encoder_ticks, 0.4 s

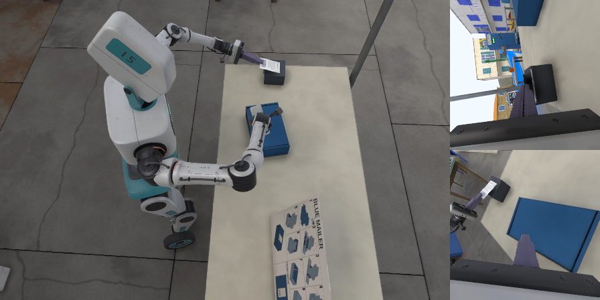R joints 100 27 -114 92 108 -35 54, 531 24 949, 19 56 -80, 9 -83 -56, 0. L joints 71 55 -116 49 -139 -48 143, 671 401 904, 80 -56 -22, -21 8 -98, 0. Torso joints 386. Base. Camera 193 -774 2208, 10 47 -87, 96 -26 -3
3189,2351,751,3099,3281,1653,2665,0,2853,2669,734,2601,461,1502,3674,0,386,0,0,2048

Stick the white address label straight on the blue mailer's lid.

3189,2350,751,3099,3281,1653,2665,3,2956,2741,705,2716,411,1557,3714,5,386,0,0,2048
